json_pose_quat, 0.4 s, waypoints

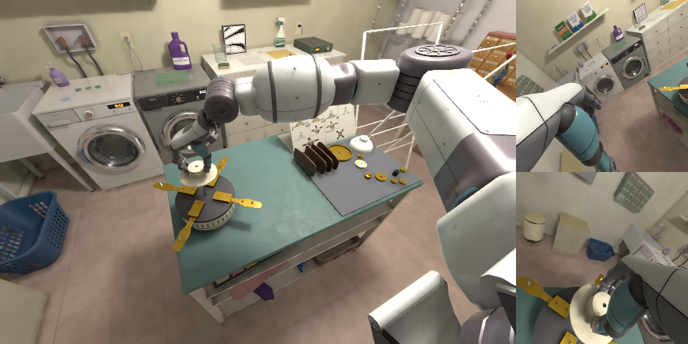R 641 -41 245, 1 -1 -100, 55 84 -1, 45, tips 21 23 153, 30 88 155, 6 89 154. L 454 477 558, 0 0 -100, -100 0 0, 119, tips 21 14 152, 30 -130 154, 6 -130 154. Base. Head -25 46. Camera 150 -34 686, 63 -29 -72, -42 -91 0
{"right": {"position": [0.641, -0.041, 0.245], "rotation": [0.004, 0.286, 0.958, -0.004], "gripper": 0.045, "thumb": [0.021, 0.023, 0.153], "index": [0.030, 0.088, 0.155], "middle": [0.006, 0.089, 0.154]}, "left": {"position": [0.454, 0.477, 0.558], "rotation": [0.001, -0.707, 0.707, -0.001], "gripper": 0.119, "thumb": [0.021, 0.014, 0.152], "index": [0.030, -0.130, 0.154], "middle": [0.006, -0.130, 0.154]}, "base": [0.000, 0.000, 0.000], "head": [-0.437, 0.804]}

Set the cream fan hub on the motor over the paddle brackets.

{"right": {"position": [0.641, -0.041, 0.197], "gripper": 0.030, "thumb": [0.022, 0.035, 0.151], "index": [0.030, 0.079, 0.153], "middle": [0.006, 0.085, 0.153]}, "left": {"rotation": [0.000, -0.707, 0.707, 0.000]}, "head": [-0.425, 0.802]}
